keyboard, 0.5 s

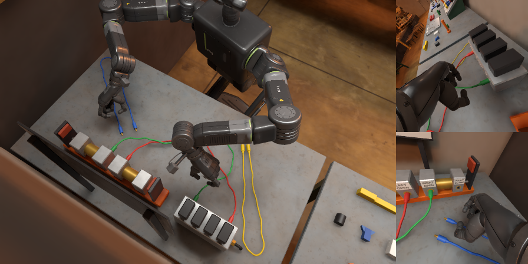R -311 1016 565, 20 90 -38, -92 4 -39, 15, tips 18 26 106, 17 68 108, 6 43 74, -10 40 66, -21 39 60. L 39 978 286, -10 99 -12, -89 -4 45, 14, tips 17 -26 107, 18 -68 108, 6 -43 74, -10 -41 66, -22 -39 59. Base. Camera 1943, 2 90 44, 100 -2 0

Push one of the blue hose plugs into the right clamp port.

R> f29 s6 j1
